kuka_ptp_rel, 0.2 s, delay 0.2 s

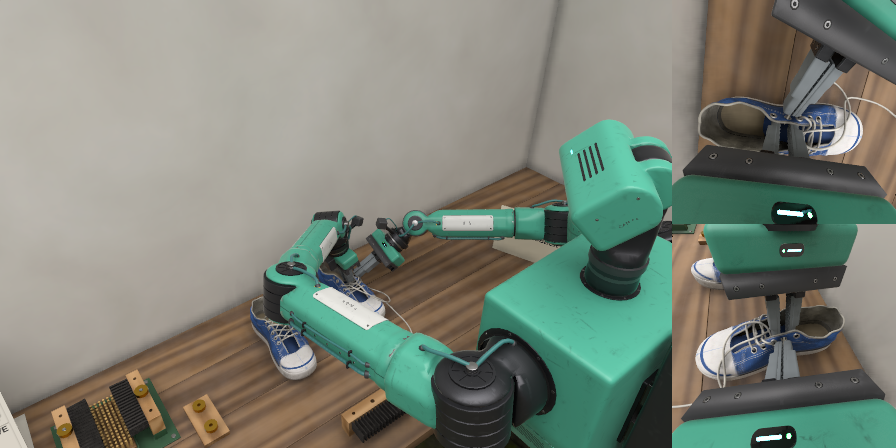R joints 58 31 -73 77 -80 40 -63, 708 -40 75, 25 76 -60, 97 -14 22, 1. L joints 83 10 -103 59 -78 63 -44, 716 -6 69, 0 -25 -97, -100 -1 0, 12. Torso joints 640. Base. Camera -200 650 1073, 67 -46 -59, -58 -81 -3

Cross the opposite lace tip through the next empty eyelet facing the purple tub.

R: GRIP(0.0)
L: PTP_REL {A1 -0.01, A2 -0.06, A3 0.00, A4 -0.03, A5 0.01, A6 0.02, A7 0.04}
L: GRIP(0.0)
